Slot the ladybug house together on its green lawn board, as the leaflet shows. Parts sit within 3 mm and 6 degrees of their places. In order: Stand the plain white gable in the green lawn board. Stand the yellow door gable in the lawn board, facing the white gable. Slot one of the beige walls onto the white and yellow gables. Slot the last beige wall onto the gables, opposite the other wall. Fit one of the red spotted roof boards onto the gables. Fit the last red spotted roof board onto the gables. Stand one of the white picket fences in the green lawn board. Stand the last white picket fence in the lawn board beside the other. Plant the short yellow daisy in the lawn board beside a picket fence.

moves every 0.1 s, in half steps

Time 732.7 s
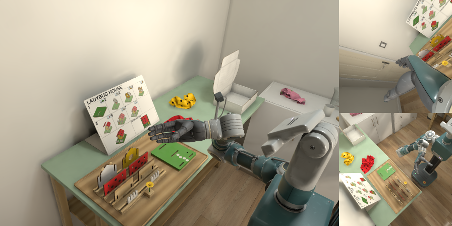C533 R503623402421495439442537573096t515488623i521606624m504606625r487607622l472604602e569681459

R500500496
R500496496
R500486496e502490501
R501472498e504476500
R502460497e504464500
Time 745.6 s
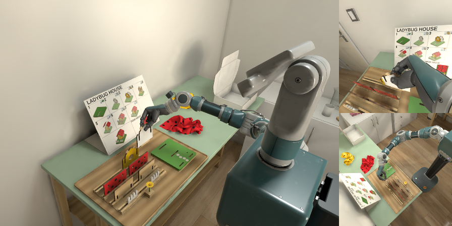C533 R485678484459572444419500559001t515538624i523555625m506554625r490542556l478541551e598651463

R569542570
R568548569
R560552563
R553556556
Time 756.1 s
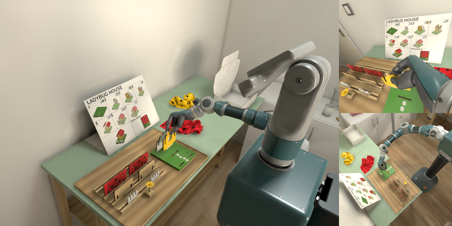C533 R515689491458572445420500560001t515538624i524554625m506554625r490542556l478542551e621646458

R554560519
R538556511
R520536505
hold
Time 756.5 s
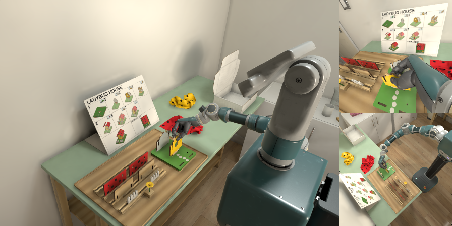C533 R522699494459573445420500560001t515538624i524554625m506554625r490542556l478542551e624649456

hold
hold
hold
R500502496503502502500
R500506496504504505500e507498497
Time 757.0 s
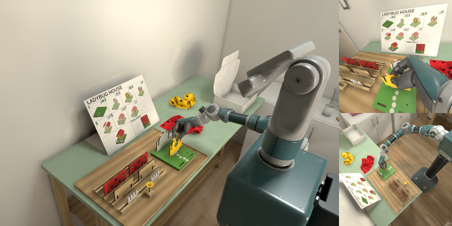C533 R522699494458573446420498561001t515538624i524554625m506554625r490542556l478542551e624649455

R500504496502504504500
hold
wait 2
R500500496
R500502496500502500500
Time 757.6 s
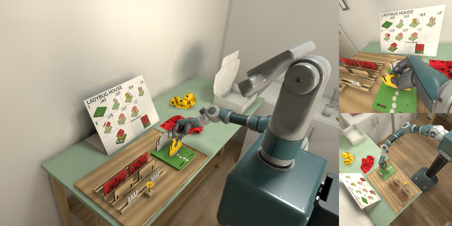C533 R522700494456573447421497562001t515538624i524554625m506554625r490542556l478542551e625649455

R500506496
R500508496
R501510498496500502500
R502510501495500504500
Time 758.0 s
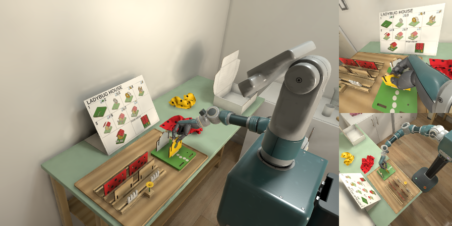C533 R522701494455572447422497562001t515538624i524554625m506554625r490542556l478542551e625650455

R503508499496500502500
Rt500516494r500501500
hold
hold
R501508498500500500500t502524489i497487494m499489494
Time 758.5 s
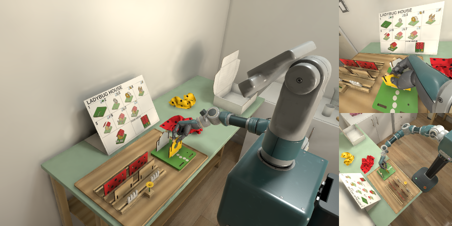C533 R522702494454570446422497562001t516538624i524554625m506554625r490543556l478542551e624651454

R503514499499500502500t503530485i496484492m499486492
R502516497t503531484
R503518495497498501500t502530485i497483492m498486492
R503520495
